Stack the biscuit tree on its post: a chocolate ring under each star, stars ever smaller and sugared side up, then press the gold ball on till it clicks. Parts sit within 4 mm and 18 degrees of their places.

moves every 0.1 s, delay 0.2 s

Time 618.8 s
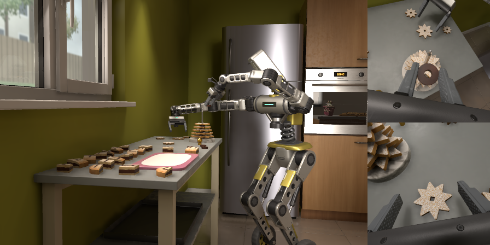C503 R487549873515564425402500480098e550504914 L535503830455574549574500567035e617462759

R500505499 L496500505
R500511497 L491500509
R501521495e499504497 L485501517
R501527494500500500497 L481501522
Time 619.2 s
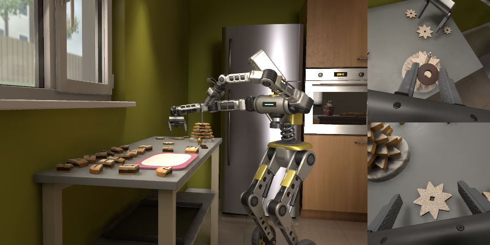C503 R487550873515564425402500480098e550505913 L534503831455574549574500567035e617463760

R501524496 L483503520
R500517499500500500497 L488505513
R500508500500500500497 L494507505
R500502500500500500497 L499510501
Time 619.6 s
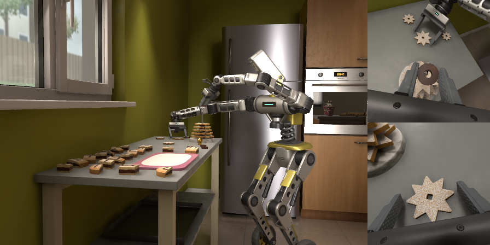C503 R488560871515564425402500480093e550508911 L527504839455574549574500567035e612467771

R500500500501500500497 L500512500
R500500500501500500497 L500512500
R500500500500501500497 L500512499
R500500500500501500497 L500513499
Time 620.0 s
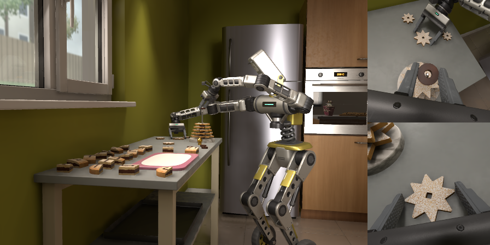C503 R488561871515565425402500480087e549509911 L526508840455574549574500567035e610469772

R500500500500500500497 L500519500
L500526500
L500535500e496510498
L500538500
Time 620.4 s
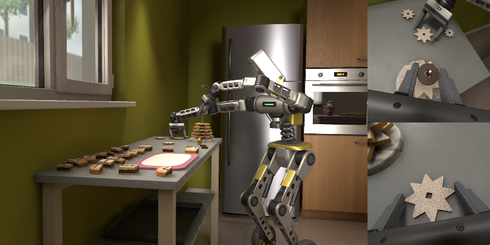C503 R488561871515565425402500480086e550508911 L526515840455574549574500567035e609471771

L500531501
L500520500500500500512
L501510500
L500503500
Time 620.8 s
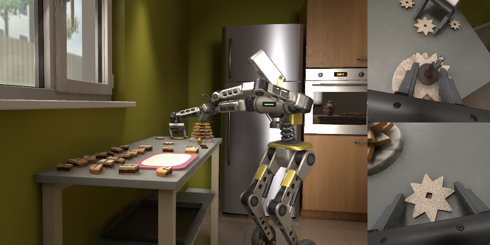C503 R488561871515565425402500480086e549508911 L526529840455574550574500567035e608476770

hold
hold
hold
R500492500 L504497495
R501482499 L509493488
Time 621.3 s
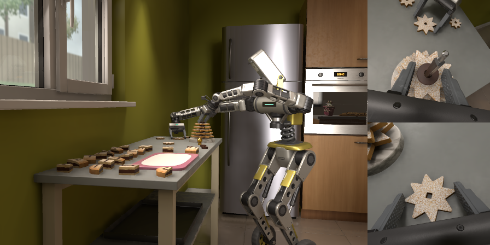C503 R488561871515565425402500480086e549509911 L526531840455574550574500567047e607477770

R506467497500501500500 L513489474501498500500
R511457495500502500500 L515491462501497501500
R517452493500502500500 L510498453501496501500
R520452491500502500500 L504507450501495501500
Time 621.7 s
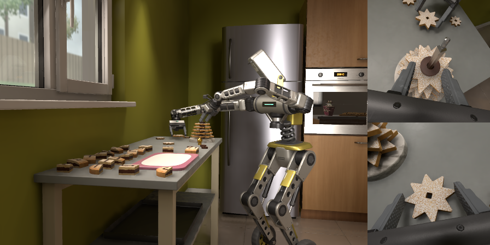C503 R489554870515564425402500481086e551505915 L529528835454574549573500568047e610473764

R522453490500502500500 L499513449501494501500
R523453489500503500500 L497514449502494502500
R523453489500503500500 L497515449502494502500
R522453489499502500500 L497515449501493502500
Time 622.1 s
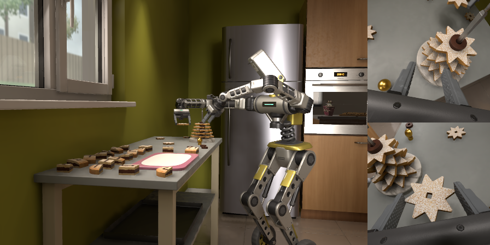C503 R497533867512565425401500484086e560499927 L532530813449572547568500573047e617472748

R522454489499502500500 L497515449501493502500
R521458490500502499500 L497514449502494502500
R516468492500502499500 L497514448501494501500e515514480
R510479495 L497514449501493501500e514516482
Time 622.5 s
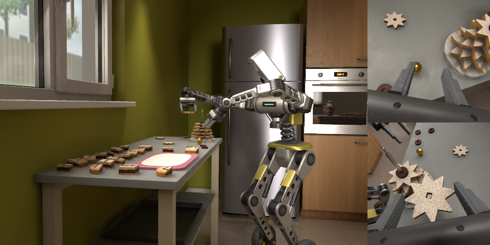C503 R506513862508564424401499488086e565497932 L530536791443569544560500580047e624479736

R505490499 L497514450501493502500e515519482
L498515449501493502500e513521484
L497514450501494502500e514522486
L497513454501494502500e511521489
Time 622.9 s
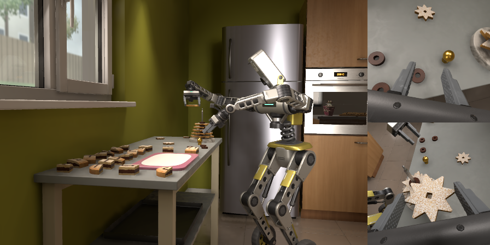C503 R511503860507565424400500490086e566497932 L529543769437567539553500585047e630487728

L498510465501495502500e507515493
L499507477500497501500
L499503489
hold
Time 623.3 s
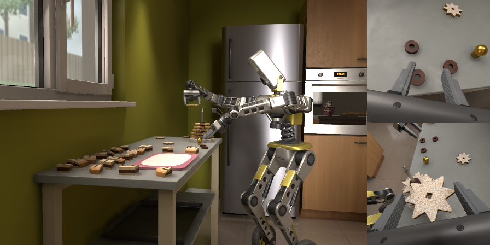C503 R511503860508564424400500490086e566497932 L528548750432565535545500589047e635495723

hold
hold
hold
R504500494 L498505501
R510500486 L496512502
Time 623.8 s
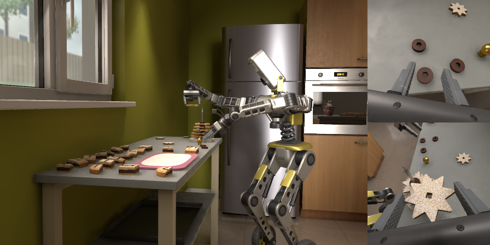C503 R511503860508564424400500490086e565497932 L528549747432565534544500590047e635496722

R517500476 L494521503
R524500468 L493526503500500501497
R527500463 L496523502
R526500464 L498516501500499500497
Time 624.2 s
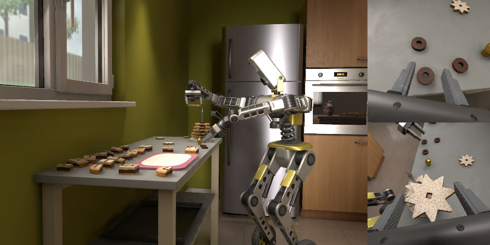C503 R515503854508564424400500490086e566497932 L526554748432565534544500590047e633499724

R520502473 L499507500
R513505483e499497498 L500503500500500500497
R506508492e502498501
R502511497 L501500500500500500497
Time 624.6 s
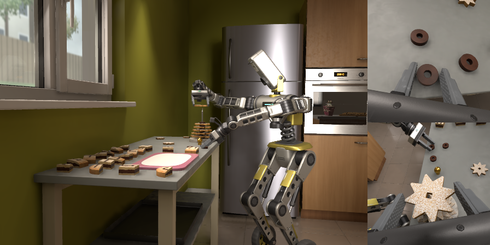C503 R526503839508565424400500490086e565497931 L525561749431564533544500590041e631504725

R500514500
R500515501 L500500500500500500497
R500515501
R500519500
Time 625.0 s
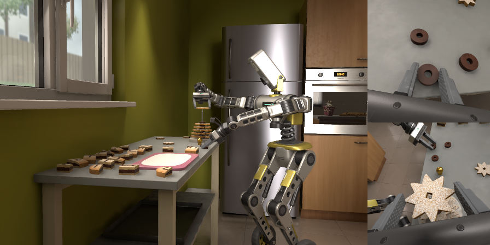C503 R527508837508564424400500490086e565497932 L525561749431564534544500590035e632504725

R500530500500499500500 L500500500500500500497
R500539500
R500534500
R500524500500500500511
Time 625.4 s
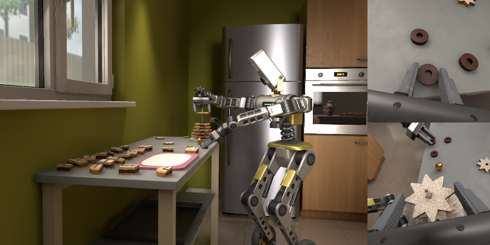C503 R527517837508564424401500490086e567498934 L525561749431564534544500590035e632504725

R500512500
R500504500
hold
R500500500
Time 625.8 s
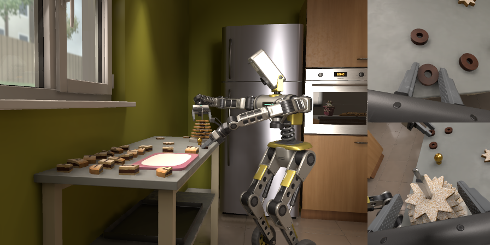C503 R527528837508564424401500489097e568499935 L525561749431564534544500590035e632504725

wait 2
R499497507 L500493501
R497492517 L500484504
R492486528500501500500 L501472512500503500500
R486482533500502500497 L502465522500506500500
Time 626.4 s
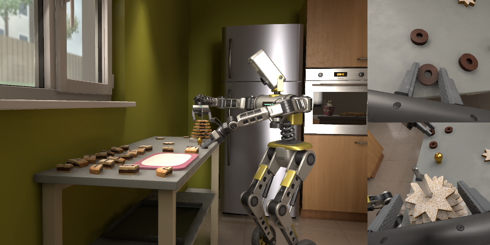C503 R527528838508564424401500489097e569499935 L525560749431564534544500590035e632504725

R474485523500504500500 L503464533500509500500
R462491507500505500497 L505468541500512500500
R454497489500506500500 L504471544501513500500
R452501477500508500497 L504471545501512500500
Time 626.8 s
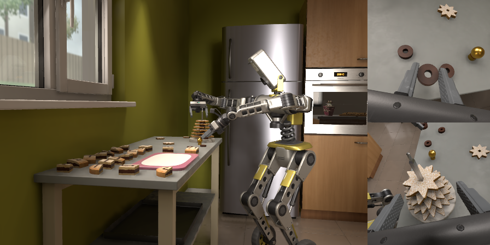C503 R521521850506564423400500493094e572500937 L526546758434564539551501586035e632495725

R452506470500509500500 L504470545500512500500
R454510467500509501496 L505471545500513500500
R459515463500509501500e475492465 L505471544500513500500
R465520460500509500500e476493464 L504471544500512500500
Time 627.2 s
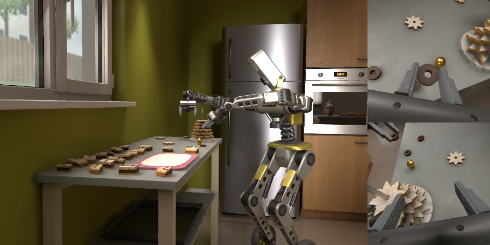C503 R501521842498564423400500503088e559498926 L528534777442564551566500575035e628490728

R471523458500508501500e479499464 L504470544500512500500
R476528457500508500500e482503464 L505471544500512500500
R480530456500508500500 L505471544500512500500
R483530455500507501500 L504471544500512500500e484487526
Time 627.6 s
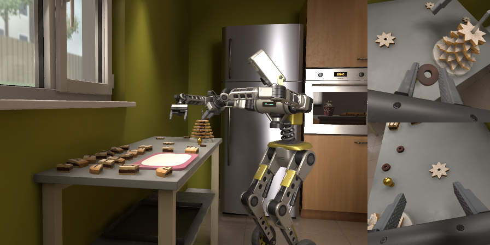C503 R485529826489564424401500515084e549496911 L530521796452564560579500562035e623485735

R485531456500507501500 L504472542500512500500
R486530459500507500500 L504474539500511500500
R489523468500505500500 L503481529500509500500
R493515479500503501500 L502488519501506500500
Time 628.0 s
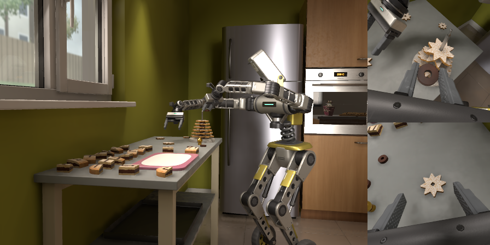C503 R477542808481564426403500525084e543500894 L532509815464564568588500547035e616480746

R496507490500502501500 L501494509
hold
hold
L500500500
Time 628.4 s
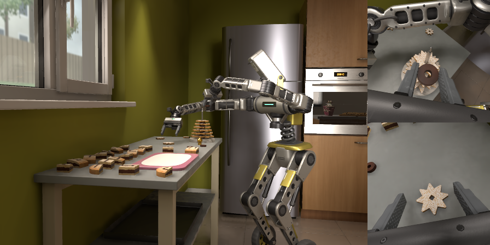C503 R474549798477564427405500530084e541503884 L533503824471564571592500538035e613478753

R500501499 L499500501
R500505498 L497500507
R500511496 L494500515
R498520495 L489500527
R498527493500500500497 L485500535
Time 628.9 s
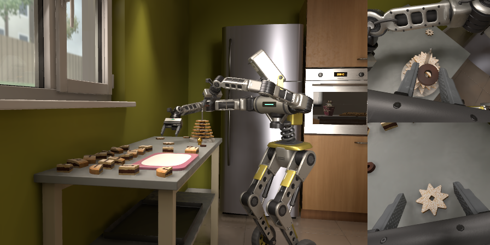C503 R474550797477564427405500530084e541503883 L533502825471564571592500538035e612478754

R499525495 L487503531499500500500
R500516498500500500497 L491505520
R500507500 L496508509
R500502500500500500497 L499512503
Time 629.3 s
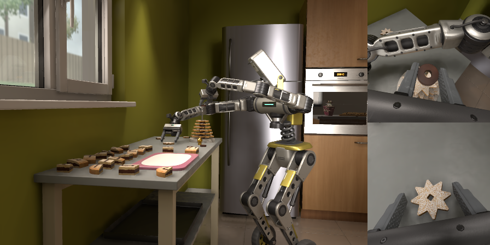C503 R473559795477564427405500530081e541509879 L527503838471564571593500538035e607479767

L500513500
R500500500500500500497 L499513499
L500514500
R500500500500500500497 L500517500
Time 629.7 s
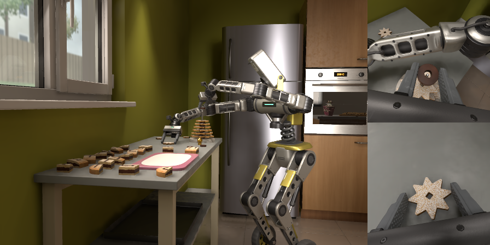C503 R473561795477564427405500530075e541510879 L526507840471564571592500538035e606481769

L500525500
L500533500
L500531500
L500522500500500500512
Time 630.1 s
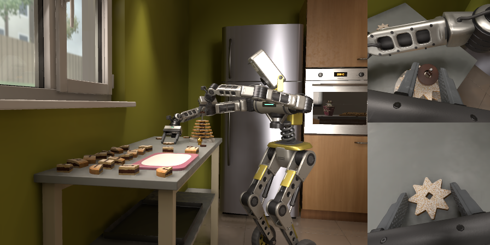C503 R473561795477564427405500530074e541510879 L526515840471564571592500538035e606485767

L500511499
L500504499
hold
hold
